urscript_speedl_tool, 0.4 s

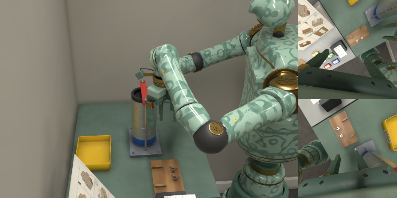R 83 817 1208, 0 99 -17, -99 3 15, 44. L 50 666 1004, 0 100 0, 65 0 76, 110. Base. Camera 1043, 0 52 86, 100 -1 0

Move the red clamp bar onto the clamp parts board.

speedl(in_tool([-0.107, 0.071, -0.184, 0.03, 0.19, -0.26]), a=5) # right
rq_move(154) # right
speedl(in_tool([0.000, 0.000, 0.000, 0.00, 0.00, 0.00]), a=5) # left
rq_move(0) # left
set_base([0.000, 0.000, 0.000])
